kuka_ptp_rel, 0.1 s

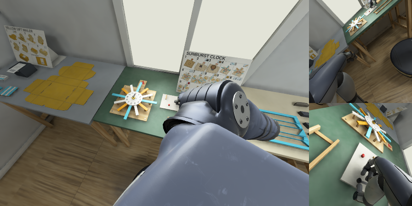R joints -48 34 41 92 91 -55 -72, 208 -544 9, 0 0 -100, 94 35 0, 13, tips 17 28 106, 17 67 108, 7 44 74, -10 40 66, -21 39 59. L joints -46 56 51 122 103 -85 -63, 284 399 232, 0 0 -100, -35 94 0, 96, tips 15 29 113, 21 -122 113, 4 -123 115, -12 -123 111, -29 -118 91. Torso joints 788. Base. Head -54 55. Camera 93 -58 699, 34 -46 -82, -81 -59 0

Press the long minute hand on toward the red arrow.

R: PTP_REL {A1 0.07, A2 0.04, A3 -0.04, A4 -0.15, A5 0.05, A6 -0.01, A7 -0.09}
